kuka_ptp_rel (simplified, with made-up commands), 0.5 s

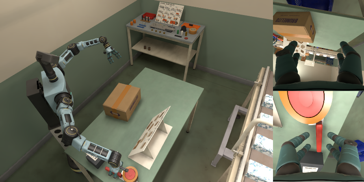R joints 50 98 -78 59 -69 76 -83, 246 -706 86, -8 9 -99, -76 -65 0, 45, tips 19 -31 131, 19 31 131, -19 31 131, -19 -31 131. L joints 100 47 -89 67 -56 73 56, 618 205 317, 24 -61 -75, 82 54 -18, 109, tips 19 63 131, 19 -62 131, -19 -63 131, -19 63 131. Torso joints 753. Base. Camera 246 -1212 1338, 26 65 -72, 90 -43 -6

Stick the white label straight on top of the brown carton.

R: PTP_REL {A1 7.73, A2 -3.15, A3 16.07, A4 -7.12, A5 -11.81, A6 16.16, A7 4.88}
R: GRIP(32.6)
R: SET_thumb({thumb_x 0.0, thumb_y 7.4, thumb_z 0.0})
R: SET_index({index_x 0.0, index_y -6.1, index_z 0.1})
R: SET_middle({middle_x 0.0, middle_y -7.7, middle_z 0.1})
R: SET_ring({ring_x 0.0, ring_y 8.8, ring_z 0.2})
L: PTP_REL {A1 0.02, A2 0.16, A3 0.01, A4 0.20, A5 0.00, A6 -0.02, A7 0.04}
L: GRIP(109.5)
